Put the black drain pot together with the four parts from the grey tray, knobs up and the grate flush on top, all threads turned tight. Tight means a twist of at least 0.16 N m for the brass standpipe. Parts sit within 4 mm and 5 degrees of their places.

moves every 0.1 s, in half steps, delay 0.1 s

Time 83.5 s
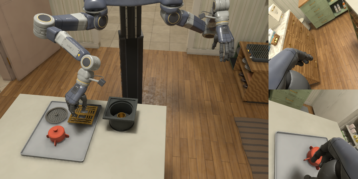C540 R434688436500600500434500425018t515524624i515570625m507543574r490541566l479539560e395613503 L607654507500600500487500599096t515512623i521394624m504394625r487393622l472396602e618659585

R431502480498462501500e459502552
R433502479498462501500e464502551
R433502479500462500500
R433504479500462500500
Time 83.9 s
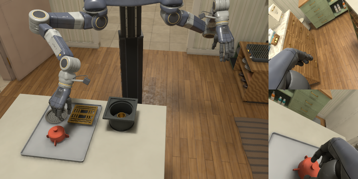C540 R419689431500600500458500409018t515524624i515570625m507543574r490541566l479539560e385614515 L607654507500600500487500599096t515512623i521394624m504394625r487393622l472396602e618659585

R437510481500464500500
R445518485498468501500e484524522
R468524492498476501500e491520512
R489526499500486500500
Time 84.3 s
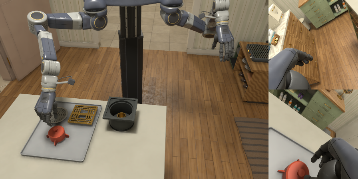C540 R406692427500600500482500402018t515524624i515570625m507543574r490541566l479539560e380618522 L607654507500600500487500599096t515512623i521394624m504394625r487393622l472396602e618658585

R500516503500494500500
hold
hold
hold
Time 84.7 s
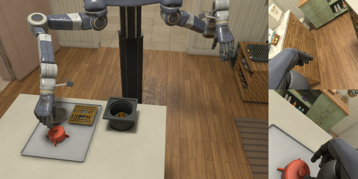C540 R406695427500600500486500401018t515524624i515570625m507543574r490541566l479539560e380620522 L607654507500600500487500599096t515512623i521394624m504394625r487393622l472396602e618659585

hold
hold
R501498502
R503498500
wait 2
